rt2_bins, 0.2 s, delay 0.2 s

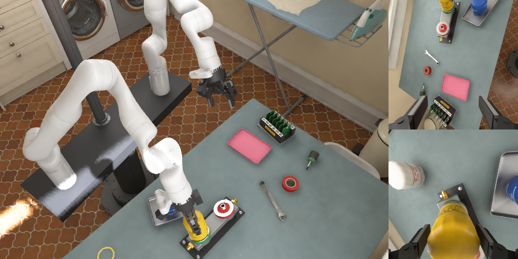R 680 -220 943, 34 -5 -94, -78 55 -31, 78. L 539 162 1079, 45 -16 -88, -90 -7 -44, 85. Camera 943 -514 1960, -38 47 -80, 81 58 -4

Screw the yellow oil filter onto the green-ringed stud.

0 128 128 128 108 133 182 21 128 128 128 128 128 128 0
